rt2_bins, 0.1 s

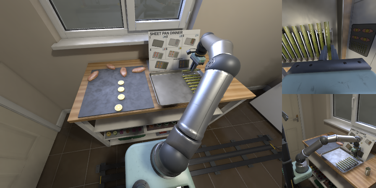R 576 -361 56, 0 0 -100, 100 0 0, 13. Base. Head -8 51. Camera 8 139 518, 63 -9 -77, -15 -99 0

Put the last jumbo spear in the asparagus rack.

0 128 128 128 127 128 129 234 128 128 128 128 128
